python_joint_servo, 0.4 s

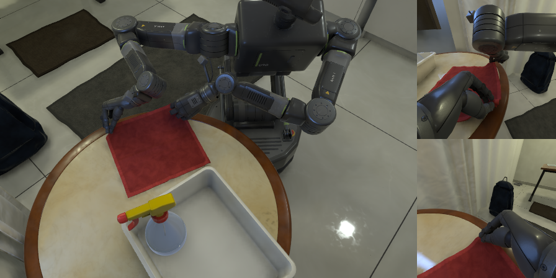R joints 129 111 -104 135 -147 104 -37, 378 -589 728, 49 -31 -82, -44 -90 8, 0, tips 14 43 126, 25 48 125, 7 56 127, -10 42 57, -22 41 52. L joints 100 -21 -88 97 -143 53 -89, 297 -377 727, -33 -53 -78, -69 70 -18, 0, tips 16 -29 124, 23 -44 123, 6 -44 124, -10 -43 57, -22 -42 51. Torso joints 48. Camera 1023 -284 1581, -57 3 -82, 4 100 0
right.servo_j([2.248, 1.934, -1.818, 2.358, -2.561, 1.820, -0.647])
right.gripper.move(0.000)
right.move_thumb(0.014, 0.043, 0.126)
right.move_index(0.025, 0.048, 0.125)
right.move_middle(0.007, 0.056, 0.127)
right.move_ring(-0.010, 0.042, 0.057)
right.move_little(-0.022, 0.041, 0.052)
left.servo_j([1.739, -0.371, -1.535, 1.688, -2.495, 0.927, -1.546])
left.gripper.move(0.000)
left.move_thumb(0.016, -0.029, 0.124)
left.move_index(0.023, -0.044, 0.123)
left.move_middle(0.006, -0.044, 0.124)
left.move_ring(-0.010, -0.043, 0.057)
left.move_little(-0.022, -0.042, 0.051)
torso.move(0.048)

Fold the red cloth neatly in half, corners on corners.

right.servo_j([2.226, 1.929, -1.785, 2.358, -2.547, 1.823, -0.646])
right.move_thumb(0.015, 0.054, 0.122)
right.move_index(0.023, 0.043, 0.123)
right.move_middle(0.006, 0.047, 0.123)
right.move_ring(-0.010, 0.042, 0.058)
right.move_little(-0.021, 0.041, 0.053)
left.servo_j([1.748, -0.372, -1.526, 1.690, -2.486, 0.931, -1.548])
left.move_thumb(0.015, -0.032, 0.124)
left.move_index(0.023, -0.043, 0.123)
left.move_middle(0.006, -0.043, 0.124)
left.move_ring(-0.010, -0.042, 0.057)
left.move_little(-0.021, -0.041, 0.053)
torso.move(0.047)
